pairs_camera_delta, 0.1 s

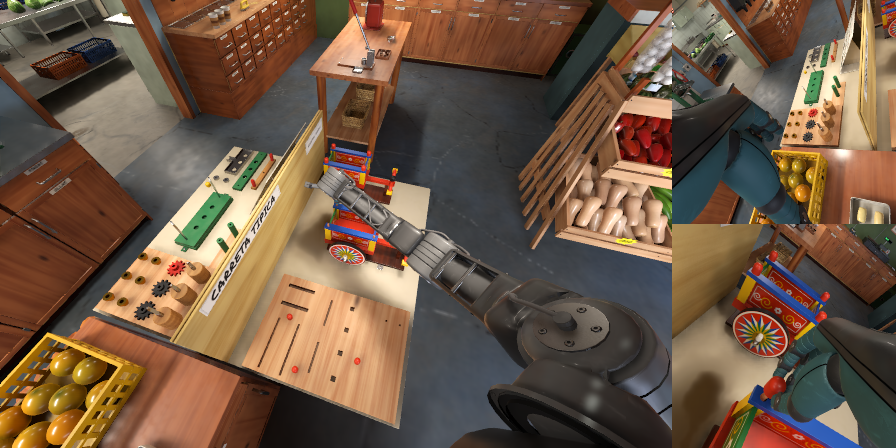R 8 -92 954, 0 58 81, 30 -77 55, 4, tips 15 39 124, 24 67 125, 6 48 123, -11 43 56. L -463 311 103, 0 58 82, 33 77 -55, 96, tips 15 12 123, 21 -106 124, 4 -106 125, -13 -107 122. Base. Head -48 55. Camera 1806, 0 -58 -81

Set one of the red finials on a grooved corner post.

R: position x=+0 y=+0 z=+0 rotation rx=+0.1 ry=+0.0 rz=+0.0 grip=-4 thumb thumb_x=+2 thumb_y=+5 thumb_z=-1 index index_x=-1 index_y=-6 index_z=-1 middle middle_x=+0 middle_y=+0 middle_z=+0 ring ring_x=+0 ring_y=+0 ring_z=+0 | L: position x=+0 y=+0 z=+0 | base forward=+0 left=+0 turn_left=+0.0
